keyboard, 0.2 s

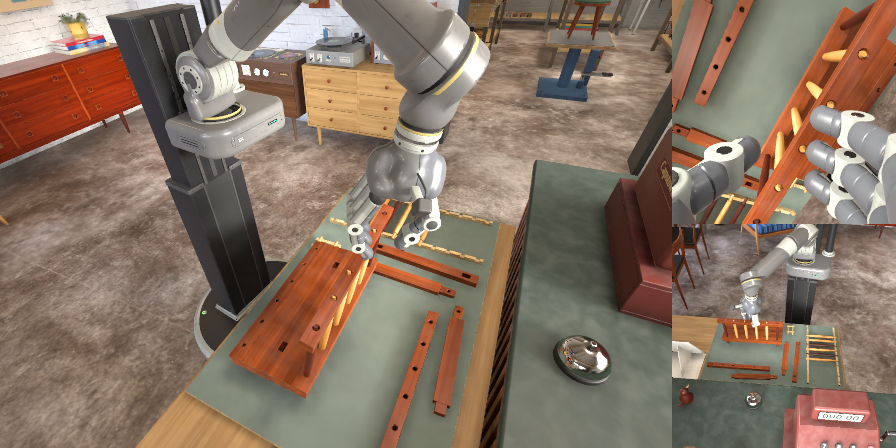R 62 387 432, -18 98 4, -98 -18 -1, 37, tips 0 -32 176, 30 29 178, 0 29 178, -30 30 178. Base. Camera 1500, -3 64 77, 100 5 0

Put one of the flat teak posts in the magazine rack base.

> d14 r2 s1 i1 q8 x14 thumb 0 6 0 index 0 -4 0 middle 0 -3 0 ring 0 -4 0
